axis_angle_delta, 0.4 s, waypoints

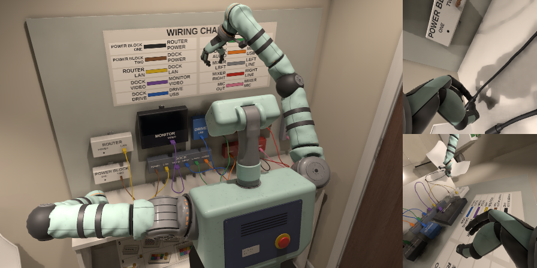R 524 -80 621, 45 -30 -84, 28 94 -19, 31, tips 13 17 105, 17 61 105, 4 61 105. L 466 481 23, -4 33 -94, -99 -13 0, 0, tips 14 -30 90, 15 -47 92, 6 -38 53. Base. Camera -511 346 921, 82 -30 -48, -34 -94 1

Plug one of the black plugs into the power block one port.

right position: 0.0 0.1 0.0; rotation: -0.78 0.51 0.36 0.2; thumb: 0.0 -0.1 -0.1; index: 0.1 -0.1 0.1
left position: 0.5 0.0 1.1; rotation: -0.77 0.58 0.26 0.1; gripper: 0.0; thumb: 0.1 -0.7 -0.3; index: 0.1 0.9 -0.5; middle: 0.0 0.0 0.0
base: 0.0 0.0 0.0
